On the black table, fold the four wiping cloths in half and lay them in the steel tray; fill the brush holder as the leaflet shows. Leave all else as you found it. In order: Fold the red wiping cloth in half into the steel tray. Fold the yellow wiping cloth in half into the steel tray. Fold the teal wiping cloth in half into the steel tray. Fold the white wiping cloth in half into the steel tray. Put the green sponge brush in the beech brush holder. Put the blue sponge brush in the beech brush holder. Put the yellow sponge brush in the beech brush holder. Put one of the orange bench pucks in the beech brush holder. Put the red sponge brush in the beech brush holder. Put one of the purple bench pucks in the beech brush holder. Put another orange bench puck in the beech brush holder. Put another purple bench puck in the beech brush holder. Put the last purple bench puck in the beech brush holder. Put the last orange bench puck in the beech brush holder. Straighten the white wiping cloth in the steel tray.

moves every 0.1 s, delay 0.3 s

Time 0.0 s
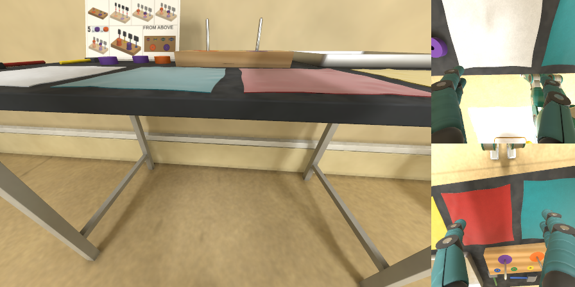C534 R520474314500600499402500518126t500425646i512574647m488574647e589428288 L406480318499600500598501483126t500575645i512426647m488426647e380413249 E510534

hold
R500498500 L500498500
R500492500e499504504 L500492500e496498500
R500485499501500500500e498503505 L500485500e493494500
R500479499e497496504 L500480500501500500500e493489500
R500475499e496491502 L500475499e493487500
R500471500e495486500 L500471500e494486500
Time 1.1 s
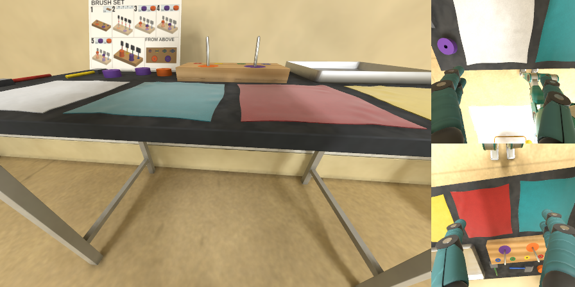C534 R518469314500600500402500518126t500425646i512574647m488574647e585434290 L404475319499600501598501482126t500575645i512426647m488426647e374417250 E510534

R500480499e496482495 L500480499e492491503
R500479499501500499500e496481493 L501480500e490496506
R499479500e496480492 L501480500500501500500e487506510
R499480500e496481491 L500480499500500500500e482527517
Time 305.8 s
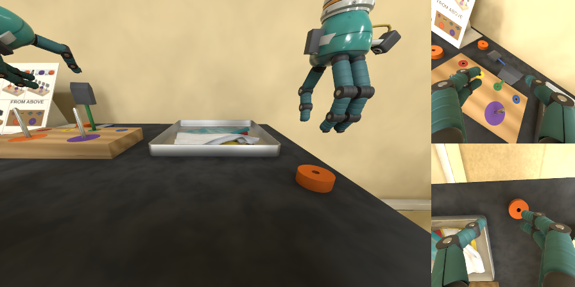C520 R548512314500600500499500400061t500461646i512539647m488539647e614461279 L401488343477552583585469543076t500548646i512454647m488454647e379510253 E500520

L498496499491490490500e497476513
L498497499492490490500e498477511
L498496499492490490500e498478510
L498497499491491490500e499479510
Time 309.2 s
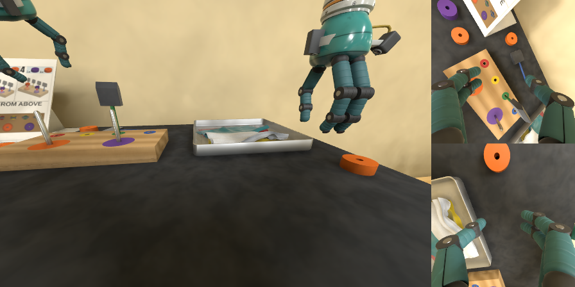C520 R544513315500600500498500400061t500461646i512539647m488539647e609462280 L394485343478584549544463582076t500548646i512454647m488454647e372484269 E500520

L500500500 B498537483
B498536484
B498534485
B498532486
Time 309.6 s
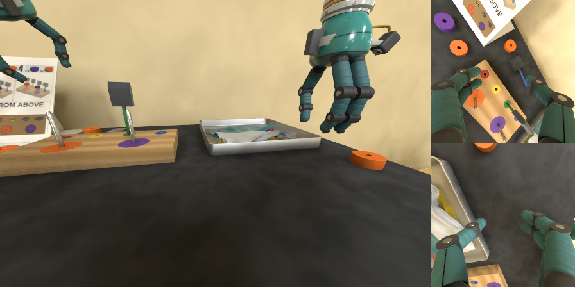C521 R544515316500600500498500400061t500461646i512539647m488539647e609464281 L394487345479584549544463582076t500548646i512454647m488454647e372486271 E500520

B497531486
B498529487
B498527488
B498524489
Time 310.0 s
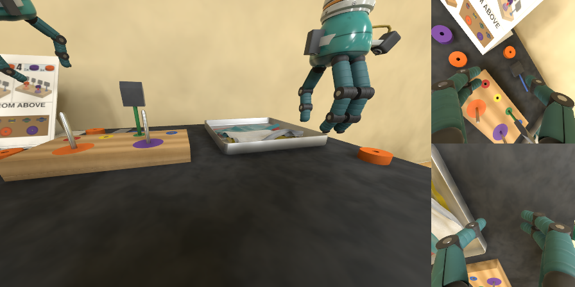C520 R546514317500600500500500400061t500461646i512539647m488539647e614463283 L397486342477584549542463583076t500548646i512454647m488454647e377485267 E500520

B498521491
B499518492
B499515493
B499512494
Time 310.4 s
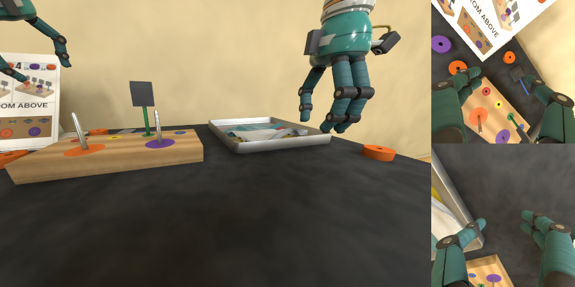C520 R548512319500600500498500400061t500461646i512539647m488539647e614462284 L399485347478584549544463582076t500548646i512454647m488454647e378484273 E500520

B499509496
B500506498
hold
hold
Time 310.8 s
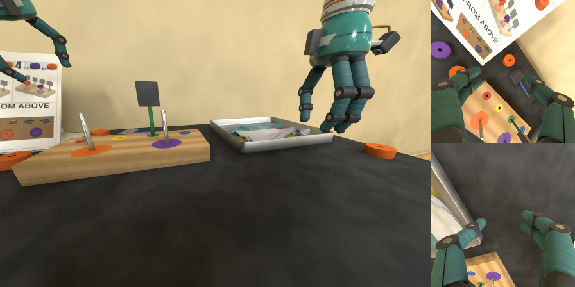C520 R542510317500600500499500400061t500461646i512539647m488539647e608460282 L393483344478584549543463582076t500548646i512454647m488454647e371482269 E500520

hold
hold
hold
hold
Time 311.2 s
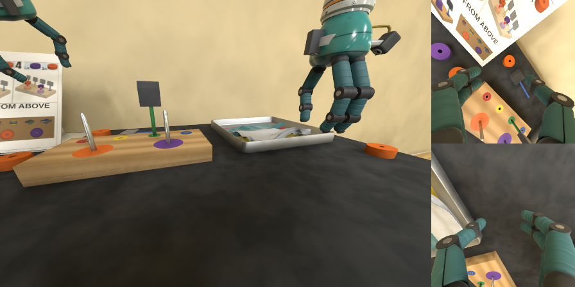C520 R542510317500600500499500400061t500461646i512539647m488539647e608460282 L393483344478584549543463582076t500548646i512454647m488454647e371482269 E500520

hold
hold
B500500492
B501501476
B503502461
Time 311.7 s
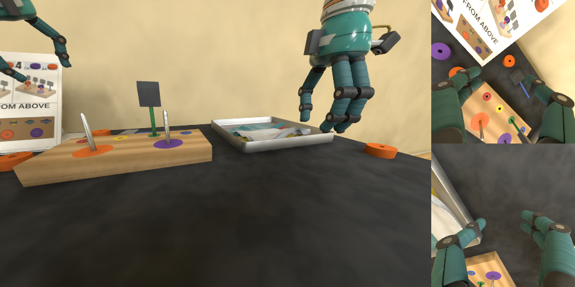C520 R542510317500600500499500400061t500461646i512539647m488539647e608460282 L393483344478584549543463582076t500548646i512454647m488454647e371482269 E500520

B503503458
B502502468
B501501485
hold
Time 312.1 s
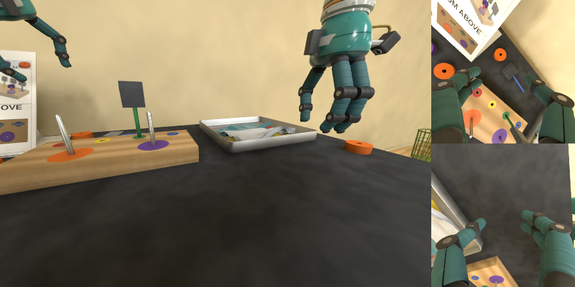C520 R552512315500600500497500400061t500461646i512539647m488539647e615461281 L403485346479584550545463581076t500548646i512454647m488454647e378483270 E500520

hold
hold
hold
hold
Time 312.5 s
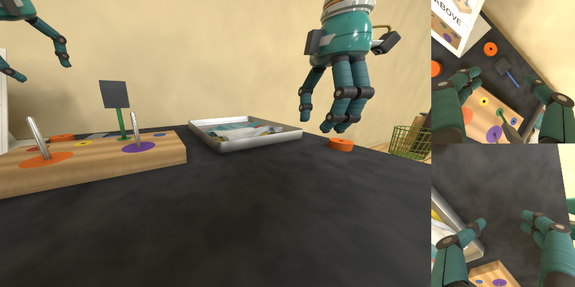C520 R549512319499600500499500400061t500461646i512539647m488539647e614462284 L399485347478584549544463582076t500548646i512454647m488454647e377483273 E500520

L500503502499498498500
L500506505497495496500e502496504
L501510509495493494500e502492505
L500512511494491493500e504489508
L500514511493490492500e505491508
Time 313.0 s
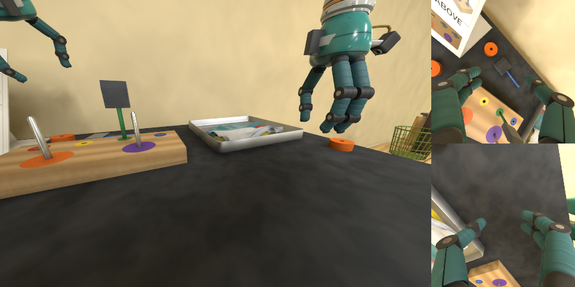C520 R549512319500600500499500400061t500461646i512539647m488539647e614462284 L399486347479585548541463583076t500548646i512454647m488454647e378483274 E500520

L500514511494490491500e505492508
L501514512494490491500e506492509
L500514512493490492500e507492510
L500514512494490492500e507493509
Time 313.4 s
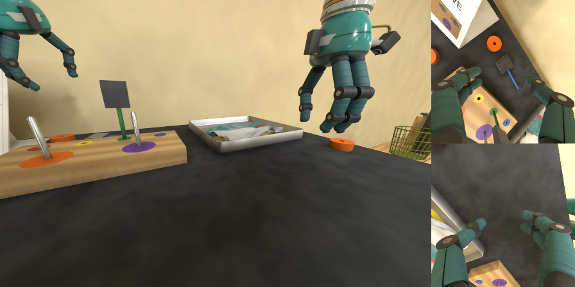C520 R549512319500600500499500400061t500461646i512539647m488539647e614462284 L399491351482591538527467591076t500548646i512454647m488454647e379480276 E500520

L500516512494490491500e507494509
L500517512494489491500e508493510
L501519514494489492500e511495512
L501520515494490492500e513497513
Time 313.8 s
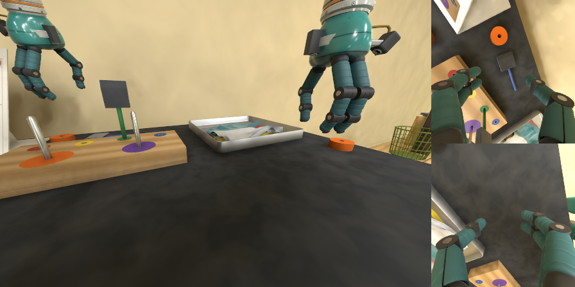C520 R549512319500600500499500400061t500461646i512539647m488539647e614462284 L400497356490596527509474596076t500548646i512454647m488454647e382477280 E500520

L502524515494490492500e516502515
L502524515494490492500e518503515
L502523514494491492500
L501519512495492494500
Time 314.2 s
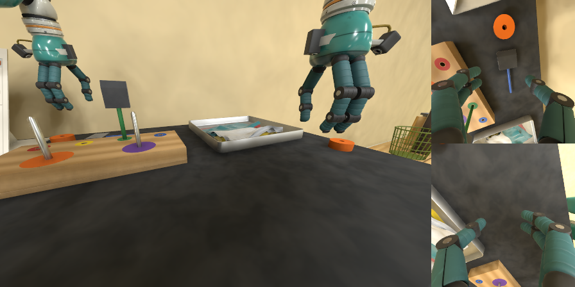C520 R549512319500600500499500400061t500461646i512539647m488539647e614462284 L400506362500599516490484598076t500548646i512454647m488454647e387474285 E500520

L501513509497494496500
L500507504499497498500
hold
L499500500500500500500
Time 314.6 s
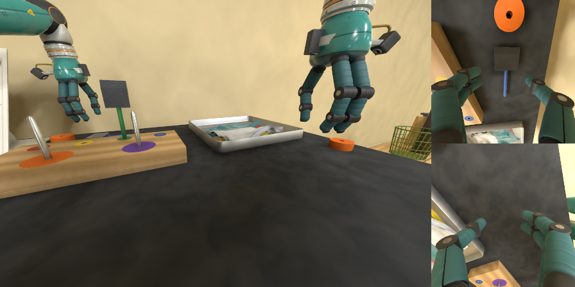C520 R549512319500600500499500400061t500461646i512539647m488539647e614462284 L401515368511599507475496597076t500548646i512454647m488454647e396475292 E500520

hold
hold
L500504500
L499508501499500499500
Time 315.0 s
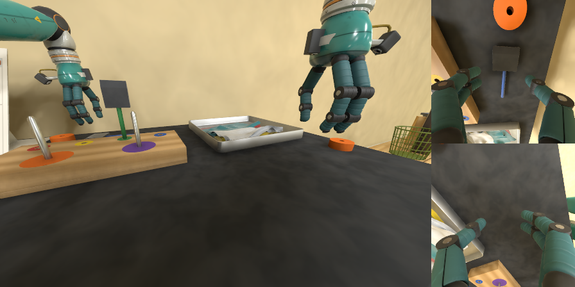C520 R549512319500600500499500400061t500461646i512539647m488539647e614462284 L401517369513599506472497596076t500548646i512454647m488454647e398475293 E500520

L498512502
L498514503499500499500
L498516502499500499500
L499515502
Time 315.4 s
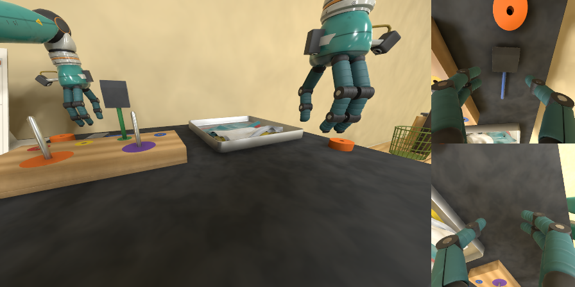C520 R549512319500600500499500400061t500461646i512539647m488539647e614462284 L401519369513599506472498596076t500548646i512454647m488454647e398476294 E500520

L499516501
L500516501
L500513500
L500509500
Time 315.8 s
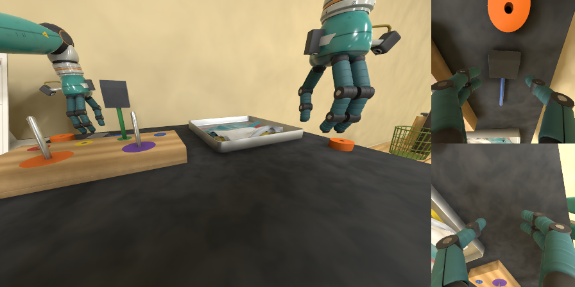C520 R549512319500600500499500400061t500461646i512539647m488539647e614462284 L400526371515599505472500596076t500548646i512454647m488454647e401478295 E500520

L499505500
hold
L500500500500500499500
hold
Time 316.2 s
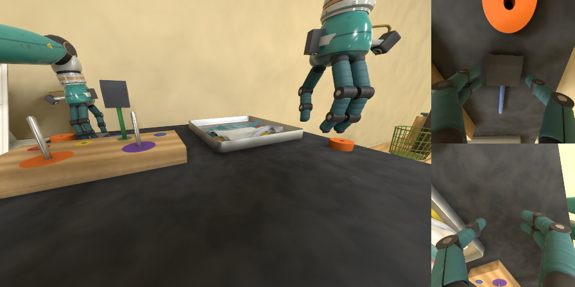C520 R549512319500600500499500400061t500461646i512539647m488539647e614462284 L400531371514599505472500596076t500548646i512454647m488454647e401480295 E500520

hold
hold
L500501500
L500502500
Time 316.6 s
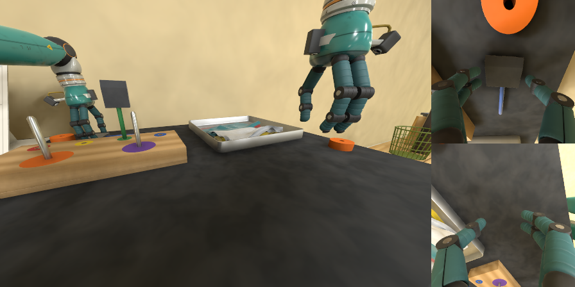C520 R549512319500600500499500400061t500461646i512539647m488539647e614462284 L400532371515599505472500596076t500548646i512454647m488454647e401480295 E500520

L500502500
L500502500
L500503500
L500503500
L500502500
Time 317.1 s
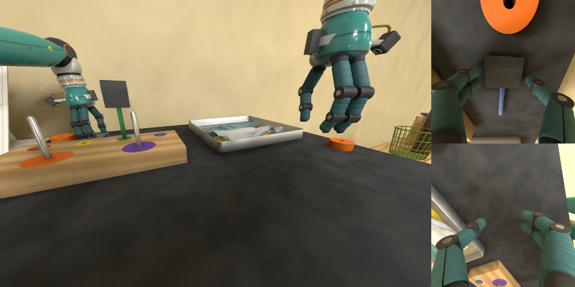C520 R549512319500600500499500400061t500461646i512539647m488539647e614462284 L400532371515599505472500596076t500548646i512454647m488454647e401480295 E500520

L500502500
L500502500
L500500500
hold
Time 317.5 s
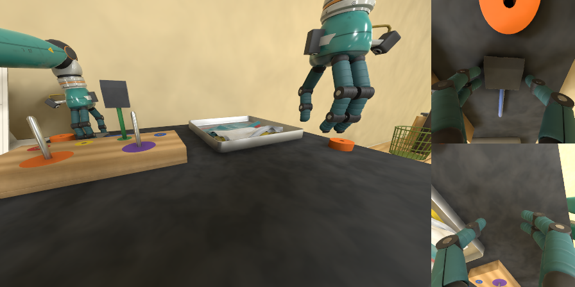C520 R549512319500600500499500400061t500461646i512539647m488539647e614462284 L400533371515599505472500596076t500548646i512454647m488454647e401480295 E500520

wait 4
L500499500
hold
hold
hold
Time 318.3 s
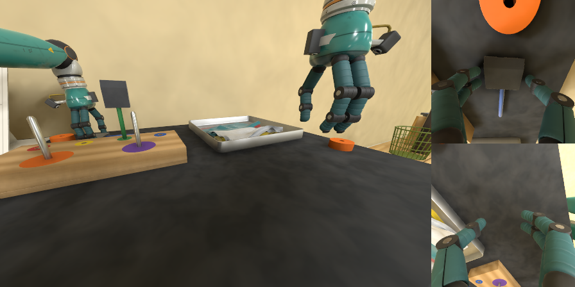C520 R549512319500600500499500400061t500461646i512539647m488539647e614462284 L400533371515599505472500596076t500548646i512454647m488454647e401480295 E500520

Lt500495500i500505500m500504500
hold
Lm500504500
Lt500496500i500505500m500505500
Lt500496500i500505500m500505500
Lt500496500i500505500m500505500
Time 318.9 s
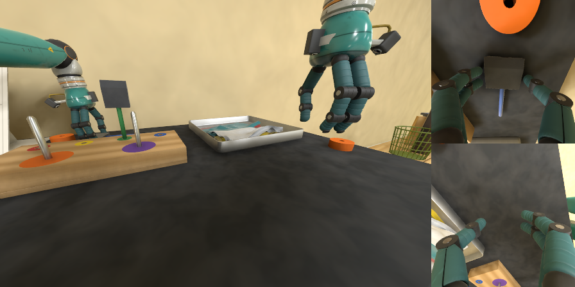C520 R549512319500600500499500400061t500461646i512539647m488539647e614462284 L400533371515599505472500596069t500543646i512458647m488457647e401480295 E500520

Lt500495500i500505500m500505500
Lt500495500i500505500m500505500
Lt500500499i500501500m500501500
Lt500494499i500505499m500505499
